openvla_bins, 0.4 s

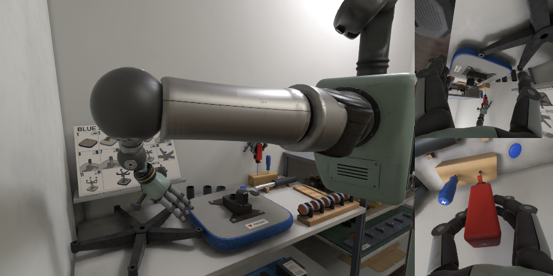R 326 85 1461, -10 89 44, -95 4 -31, 35, tips 0 -28 144, 23 24 146, 0 26 146, -23 79 145. L -126 225 741, 34 75 57, -80 -9 59, 126, tips 0 76 145, 23 -74 147, 0 -74 147, -23 -74 147. Base. Camera 568, -2 -99 -17

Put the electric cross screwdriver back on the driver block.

128 159 133 128 128 128 41 128 128 128 128 128 128 128 128 128 128 128 128 128 128 128 128 128 128 255 128 128 128 128 128 128 128 128 128 128 128 128 128 128 128
